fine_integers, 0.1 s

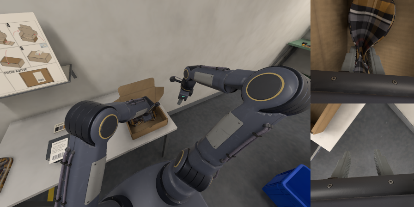R 405 -396 162, 18 1 -98, 69 -71 12, 43. L 471 -159 35, 34 0 -94, -94 1 -34, 22. Base. Camera 43 -37 665, 60 -30 -74, -45 -90 0
40509,-39640,16222,28386,11675,2596,4340,47081,-15920,3524,-20250,20411,-3492,2220,0,0,0

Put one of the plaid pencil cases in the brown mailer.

40499,-39630,16228,28387,11676,2597,4340,47173,-15949,3154,-20240,20416,-3527,5620,13,1,0
